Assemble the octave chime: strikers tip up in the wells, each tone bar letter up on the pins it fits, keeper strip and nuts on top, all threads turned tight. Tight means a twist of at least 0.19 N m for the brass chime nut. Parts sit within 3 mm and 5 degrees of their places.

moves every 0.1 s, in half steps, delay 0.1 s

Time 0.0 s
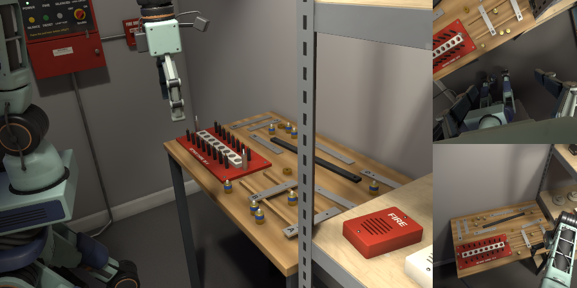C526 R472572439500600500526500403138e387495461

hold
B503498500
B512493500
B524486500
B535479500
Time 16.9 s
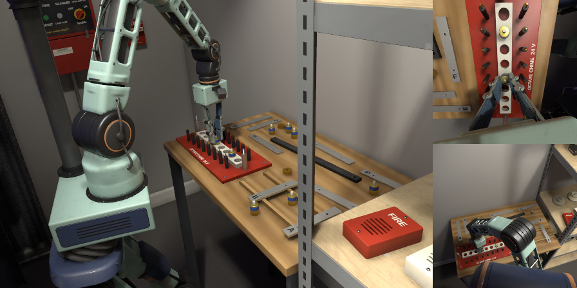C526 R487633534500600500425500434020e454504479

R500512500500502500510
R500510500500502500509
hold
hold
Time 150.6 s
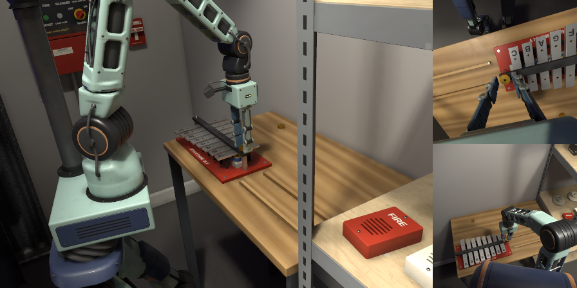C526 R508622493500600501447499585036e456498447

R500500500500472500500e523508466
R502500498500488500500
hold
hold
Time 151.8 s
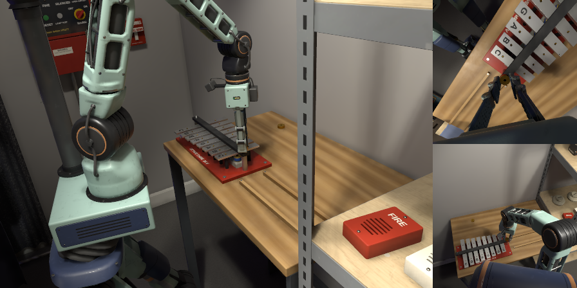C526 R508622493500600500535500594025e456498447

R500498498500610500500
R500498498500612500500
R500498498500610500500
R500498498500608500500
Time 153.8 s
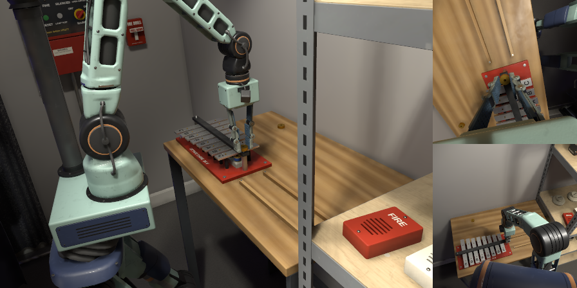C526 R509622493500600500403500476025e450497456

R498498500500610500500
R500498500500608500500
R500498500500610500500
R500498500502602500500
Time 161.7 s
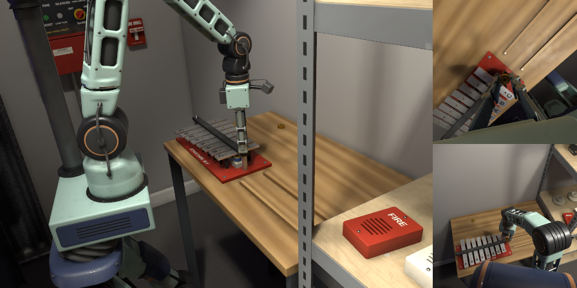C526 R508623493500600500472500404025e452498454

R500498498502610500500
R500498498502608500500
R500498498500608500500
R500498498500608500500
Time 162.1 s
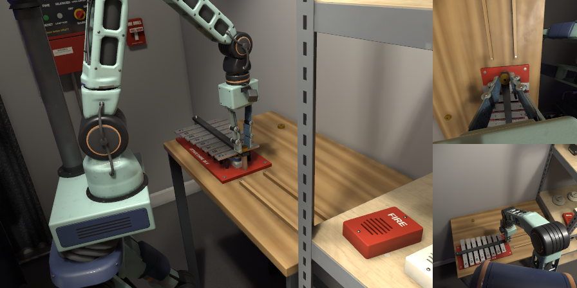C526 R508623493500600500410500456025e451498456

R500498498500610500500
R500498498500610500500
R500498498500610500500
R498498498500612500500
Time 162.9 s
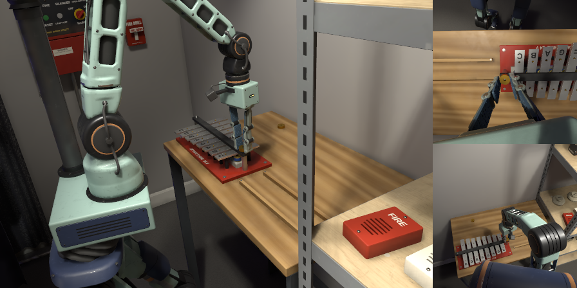C526 R509623493500600500435500576025e450497457

hold
R498498498500486500510
R498498498500470500500
R500500498500438500500
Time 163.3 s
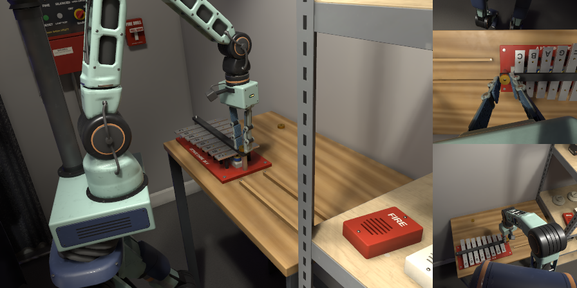C526 R508623493500600501428500570034e449497457

R500502500498406500500
R500500500498392500500
R500500500500390500500
R500500500500392500500e508500490
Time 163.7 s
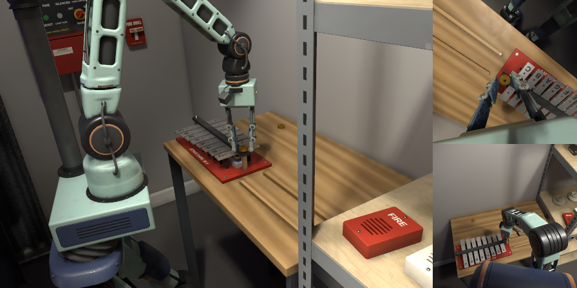C526 R508623493500600500401500511035e450497457

R500500500498392500500
R500500500498390500500
R500500500500390500500
R500500500500390502500
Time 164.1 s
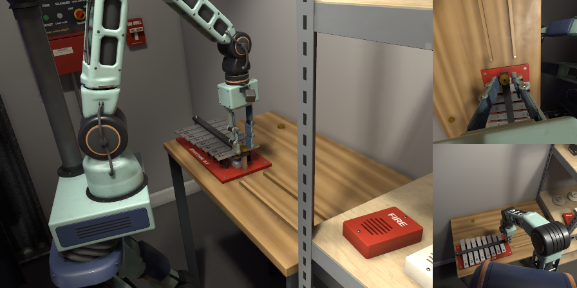C526 R508623493501600500431501428035e451497455

R500500500500390500500
R500500500500390500500
R498500500498392500500
R500500500498392500500
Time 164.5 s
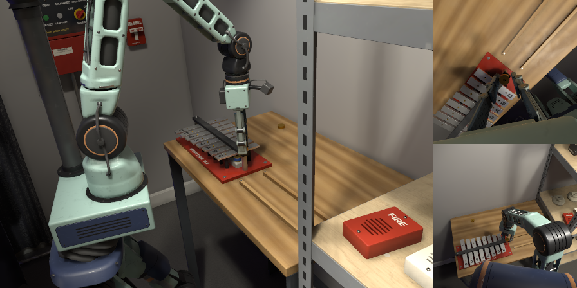C526 R508623493500600500506500400035e452497454

R500500500500390500500
R500500500500390500500
R500500500500390500500
R500500500498390500500
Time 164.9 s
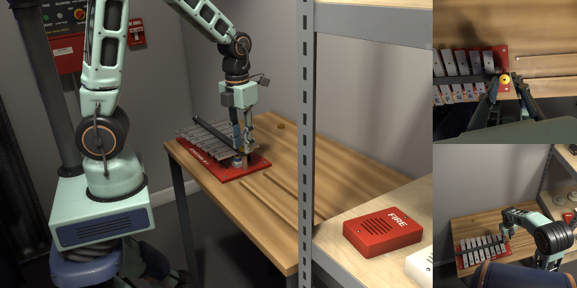C526 R508623493500600500577500436035e453497452

R500500500498390500500e508502486
R500500500500390500500
R502500500500390500500
R500500502500390500500
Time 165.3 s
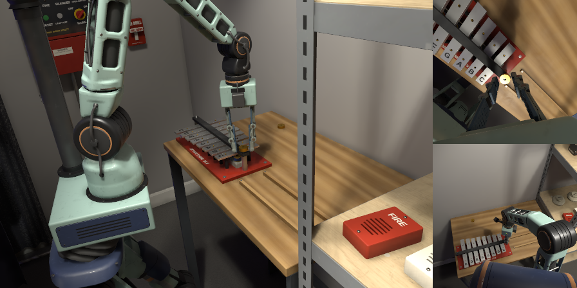C526 R508623493500600500599500514035e454498450

R500500502500390500500
R500500500500392500500
R500500498498392500500
R500500500498392500500
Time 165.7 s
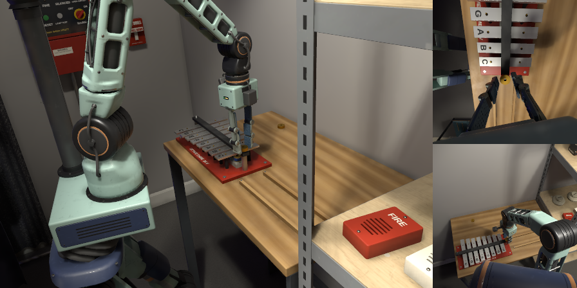C526 R508623493500600500557500582035e456498447

R500500500500390500500
R500500500500390500500e514504476
R500500500500392500500
R500500500500392500500
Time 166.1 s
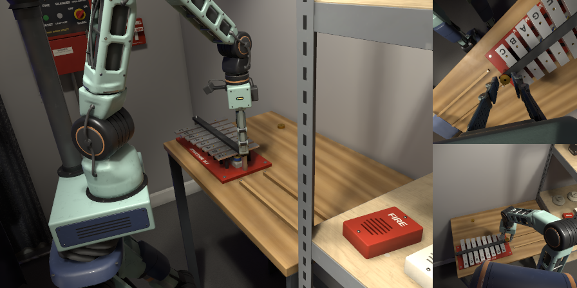C526 R508623493500600500479500598035e459499443

R500502500500398500500e527514461
R500500500500436500500
R502500498500476500500
hold
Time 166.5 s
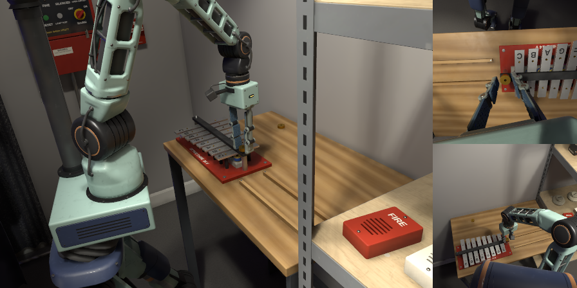C526 R509623493500600500434500575035e463501438

hold
R500500500500512500481e506502492
R500500502500530500500e508504490
R500500500500562500500
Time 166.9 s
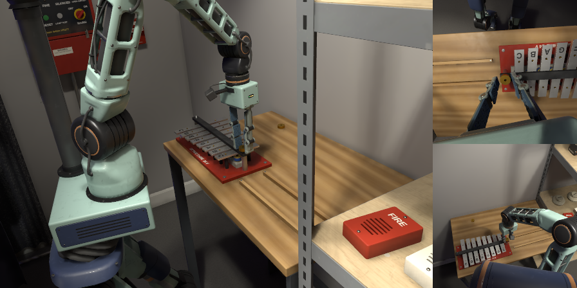C526 R508623493500600500442500582026e464502436

R500500500500592500500
R500500498500606500500
R500500498500610500500
R500500498500610500500
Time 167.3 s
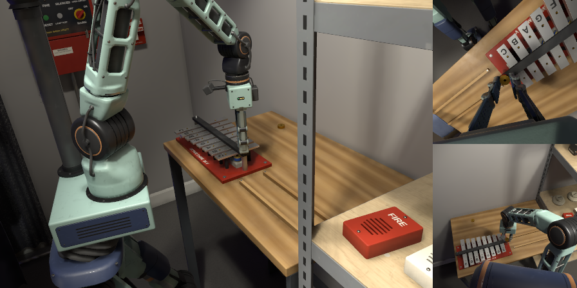C526 R508623493500600500513500599025e459500442

R500500498500612500500
R500500498500610500500
R500500498500610498500
R500500498500608498500
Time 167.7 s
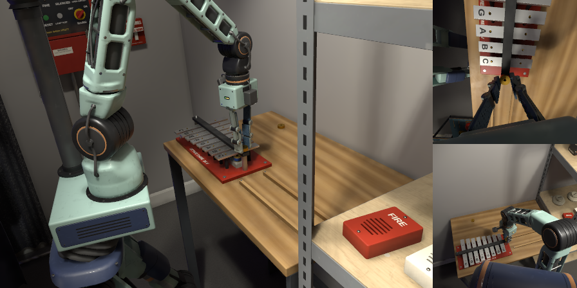C526 R508623493500600500582500558025e456499447

R500500496502610500500
R500500496502608500500
R500500496500608500500
R500500498498610500500
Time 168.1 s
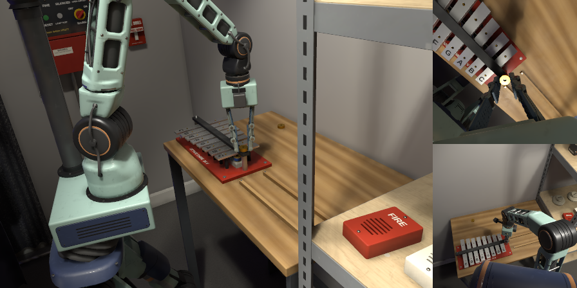C526 R508623493500600501598500480025e454498450

R498498498498612500500
R498498498500610500500
R498498496500608500500
R498498498500610500500
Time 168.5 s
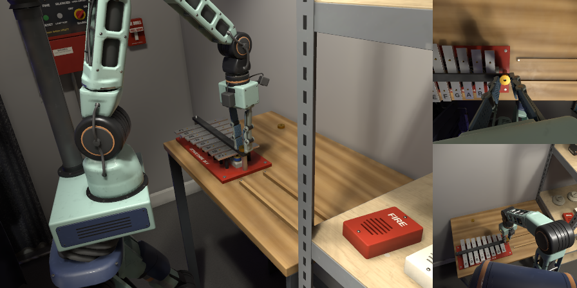C526 R509623493501600500551500414025e453498452

R498498498500608500500
R498498498502610500500
R498498498502612500500
R498498498502610500500
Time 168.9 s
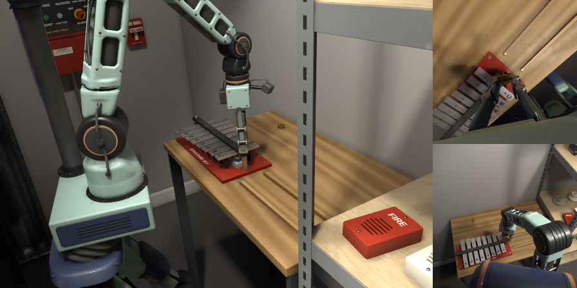C526 R509623493501600500481500402025e452498453

R498498498502608500500
R498498498502610500500
R498498498502608500500
R498498500502610500500
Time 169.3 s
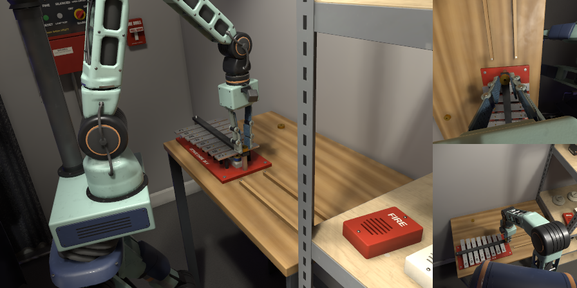C526 R509623493500600500410500455025e451497455

R498498500500610500500
R498498500500610500500
R498498500500608500500
R500498500502610500500
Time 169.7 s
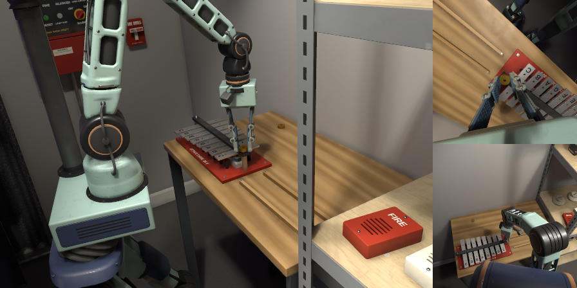C526 R508623493500600500406500535025e451497456

R500498500502602500500
R500498500500564500500
R500498500500524500500
hold
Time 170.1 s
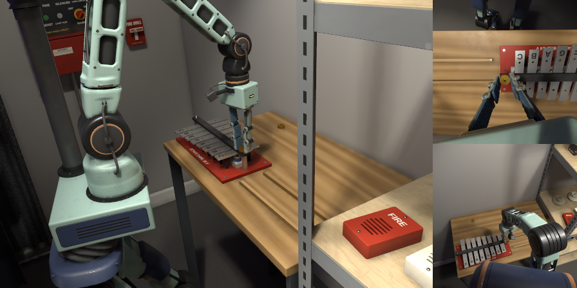C526 R508623493500600500435500576025e450497457

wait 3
R500496498
hold
hold
R500496498500488500510
R500498498500472500500
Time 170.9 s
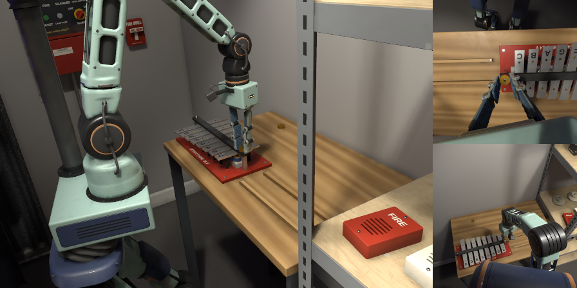C526 R508623493500600500432500573026e450497457

R500498498500444500500
R500500500500418500500
R500500502498404500500
R500500500498402500500e508500490
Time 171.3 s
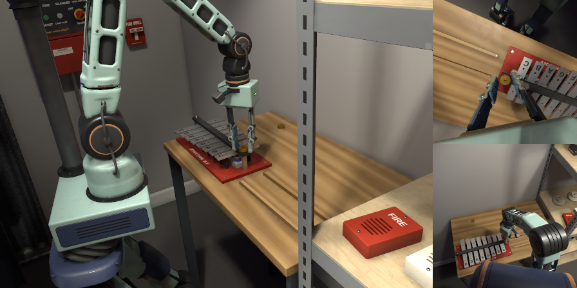C526 R508623493500600500404500527036e450497456

R500500500500402500500
R500502498500402500500
R500502500500402500500
R500500500500410500500
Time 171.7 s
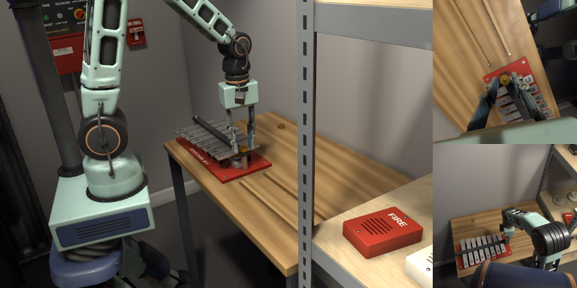C526 R508623493500600500410501456036e451497455

R500498500500444500500
R500500500498480500500
hold
hold
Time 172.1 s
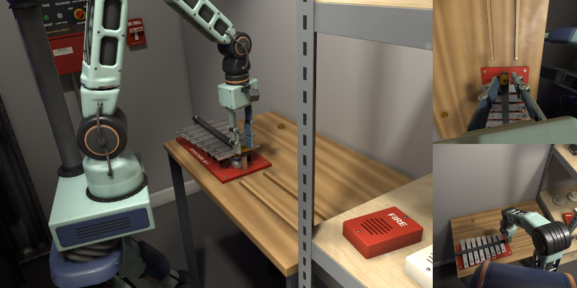C526 R508623493500600500425500434036e451497454

hold
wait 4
R500502500502512500481
R500502500502526500500
R500500500500550500500
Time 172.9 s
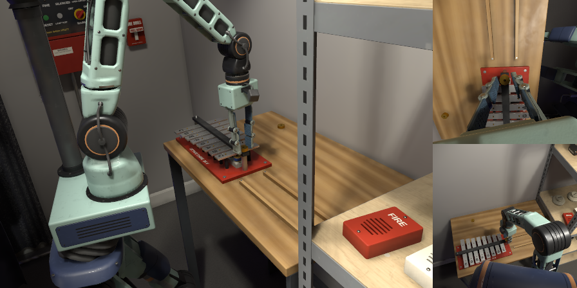C526 R508623493500600501420501439032e452497454

R500500500500566500500
R498500500500546500500
hold
hold
